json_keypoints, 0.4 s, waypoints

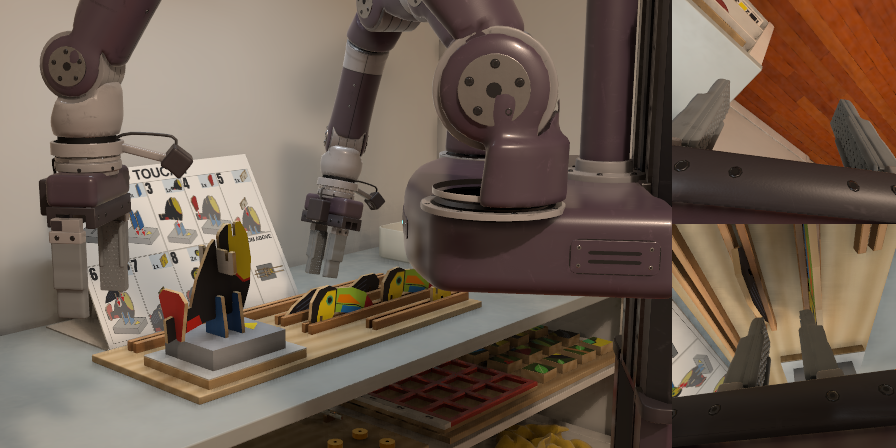R 333 -505 883, 15 21 -96, -82 57 0, 30. L 451 174 1018, 0 0 -100, 0 100 0, 94. Base. Camera 73 1065 1267, 15 -97 -19, -99 -15 0
{"right": {"points": [314.7, -530.3, 998.4, 353.4, -518.8, 882.7, 312.5, -490.4, 882.5]}, "left": {"points": [451.5, 173.7, 1137.5, 451.3, 231.0, 1017.7, 451.4, 117.0, 1017.3]}, "base": [0.0, 0.0, 0.000]}

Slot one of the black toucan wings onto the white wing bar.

{"right": {"points": [326.3, -548.9, 993.5, 364.9, -537.3, 877.8, 324.0, -509.0, 877.7]}, "left": {"points": [451.8, 173.4, 1137.5, 451.6, 230.7, 1017.6, 451.7, 116.7, 1017.3]}, "base": [0.1, 0.1, 0.000]}
